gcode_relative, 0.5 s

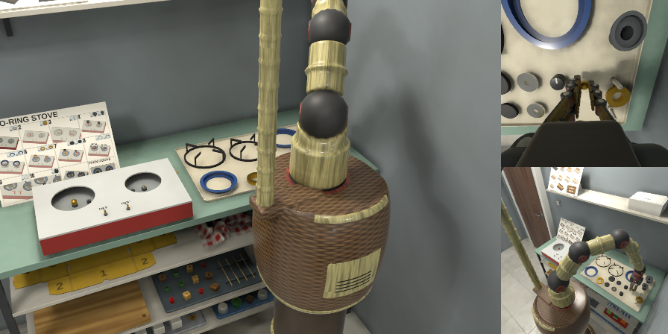R 546 -308 50, 0 0 -100, 1 -100 0, 15. Base. Camera -942 639 1079, 76 -34 -55, -40 -92 1

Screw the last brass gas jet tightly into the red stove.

G91 G1 X-4.8 Y108.1 Z29.7 A0.0 B0.3 C6.5 S8.5
